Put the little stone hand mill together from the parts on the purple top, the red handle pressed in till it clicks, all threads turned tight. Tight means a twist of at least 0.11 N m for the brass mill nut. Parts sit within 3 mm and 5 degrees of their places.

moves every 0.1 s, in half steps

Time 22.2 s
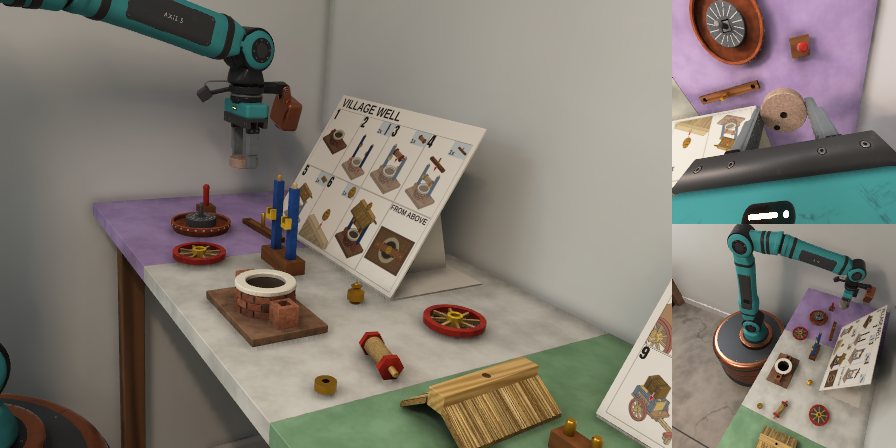C517 R456571580500600500454500589057

R455502356498616501500
R464528362500612500500
R471540384500598500500
R477540409500578500500
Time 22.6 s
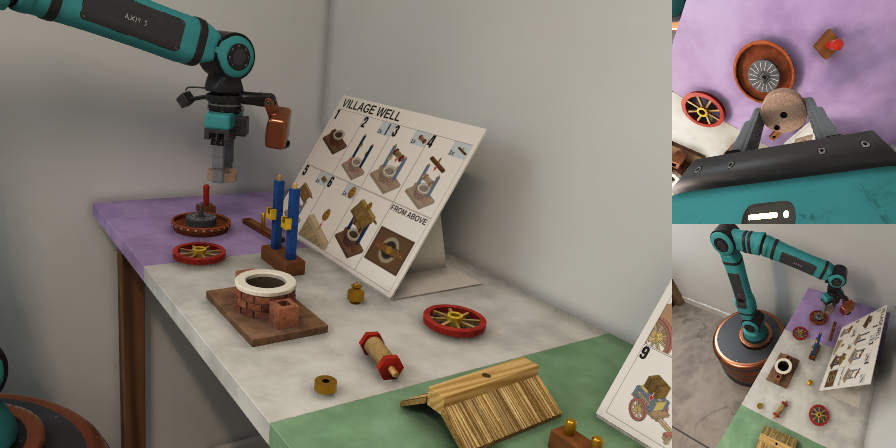C517 R450576558500600501515499599057

R485530440497554499500
R490520461497534499500
R495512479497520499500
R497506488500510500500
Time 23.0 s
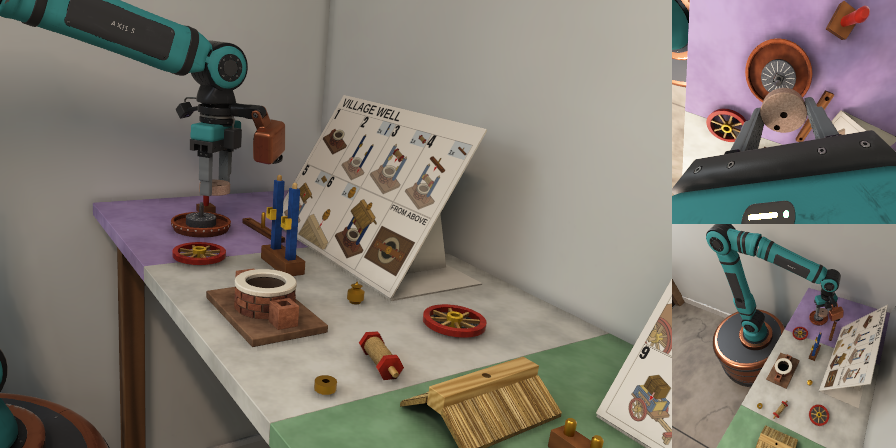C517 R448579552500600500534500594057

hold
hold
hold
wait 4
R488504503
